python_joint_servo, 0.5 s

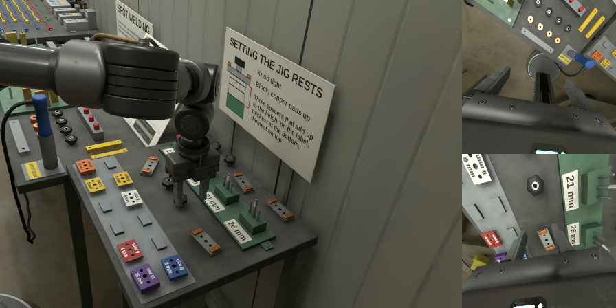R joints 105 69 -124 100 -69 1 51, 434 -530 90, 0 0 -100, 93 -37 0, 50. L joints 126 28 -88 136 -78 36 -157, 352 160 349, 0 0 -100, 0 -100 0, 110. Torso joints 788. Base. Camera -126 -1008 683, 70 48 -53, 61 -79 10
right.servo_j([1.827, 1.212, -2.160, 1.745, -1.211, 0.026, 0.896])
right.gripper.move(0.050)
left.servo_j([2.205, 0.481, -1.533, 2.378, -1.360, 0.623, -2.736])
left.gripper.move(0.110)
torso.move(0.788)
base.move(0.000, 0.000, 0.000)

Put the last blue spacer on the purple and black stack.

right.servo_j([1.803, 1.519, -2.162, 1.831, -1.218, -0.080, 0.699])
left.servo_j([2.205, 0.480, -1.533, 2.378, -1.360, 0.623, -2.736])
